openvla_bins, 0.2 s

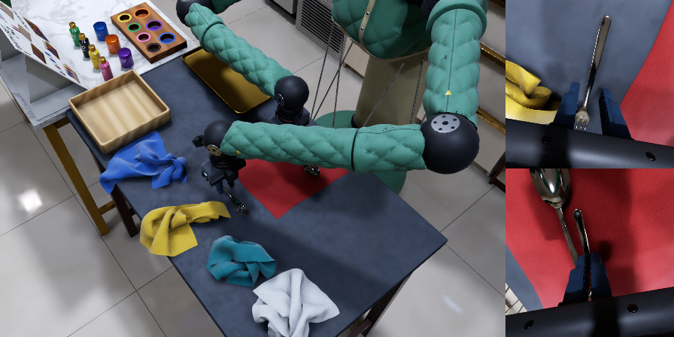R 100 -73 1367, 0 58 81, -83 45 -32, 5. L -76 48 1291, 0 58 81, 79 -49 36, 26. Base. Camera 1104, 0 -58 -81

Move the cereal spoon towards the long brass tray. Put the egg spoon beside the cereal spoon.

128 129 130 128 128 128 0 128 129 129 128 128 128 61 128 128 128
